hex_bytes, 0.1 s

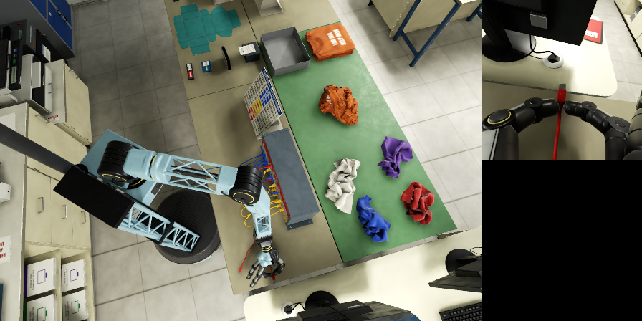R 94 1602 -40, 18 67 -72, -94 -9 -32, 6, tips 0 -16 159, 30 124 157, 0 13 161, -30 126 155. Camera 1659, -5 93 37, 100 5 0

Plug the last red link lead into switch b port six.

7E57847CF87C80A79EFFF800800800800800800800800800800800800
